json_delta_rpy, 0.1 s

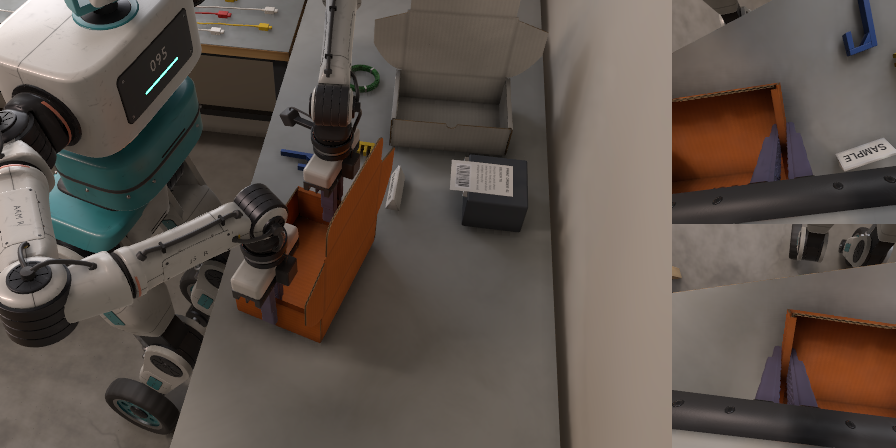R 432 -210 41, 0 -1 -100, 3 100 -1, 9. L 442 20 46, 0 -1 -100, 3 100 -1, 9. Base. Camera 761 -733 1040, -24 58 -78, 92 38 0

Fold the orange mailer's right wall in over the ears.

{"right": {"position": {"x": -3.9, "y": 8.6, "z": -2.2}, "rotation": {"roll": 0.1, "pitch": 0.0, "yaw": -1.3}, "grip": 0.00}, "left": {"position": {"x": 1.5, "y": 7.3, "z": -2.1}, "rotation": {"roll": 0.0, "pitch": 0.0, "yaw": -1.1}, "grip": 0.00}}
